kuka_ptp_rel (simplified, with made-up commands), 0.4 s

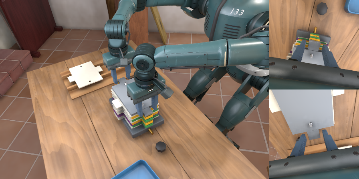R joints 99 12 -92 64 -83 93 -37, 555 -52 118, 1 -1 -100, 100 -1 1, 45. L joints 113 22 -117 71 -64 81 132, 557 142 118, 0 0 -100, 100 -1 0, 45. Torso joints 245. Base. Camera 800 568 671, -32 -66 -68, -87 48 -7

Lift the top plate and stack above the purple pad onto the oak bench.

R: PTP_REL {A1 -3.72, A2 0.51, A3 -1.71, A4 1.37, A5 -2.27, A6 -3.91, A7 0.69}
L: PTP_REL {A1 -2.93, A2 -0.50, A3 -3.08, A4 1.04, A5 -0.89, A6 -5.40, A7 0.56}
